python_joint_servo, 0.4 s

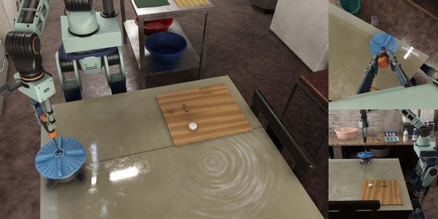R joints 10 44 -7 64 3 70 32, 634 -165 284, 3 -4 -100, -75 -67 1, 31. Torso joints 404. Base. Camera 1370 12 1009, -68 20 -71, 26 96 2
arm.servo_j([0.183, 0.760, -0.126, 1.121, 0.056, 1.226, 0.550])
arm.gripper.move(0.031)
torso.move(0.404)
base.move(0.000, 0.000, 0.000)

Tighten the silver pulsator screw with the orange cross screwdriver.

arm.servo_j([0.117, 0.788, -0.240, 1.099, 0.125, 1.251, 1.036])
arm.gripper.move(0.000)
